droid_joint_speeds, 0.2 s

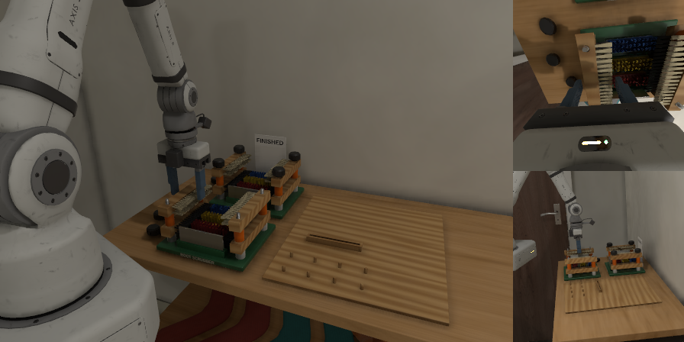R joints -26 28 129 0 23 7, 422 180 116, 1 0 -100, 34 -94 0, 61. Torso joints 535. Camera -41 -498 491, 66 65 -38, 69 -72 -2

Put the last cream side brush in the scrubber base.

[0.00, 0.00, 0.00, 0.00, 0.00, 0.00, 0.44, 0.000]
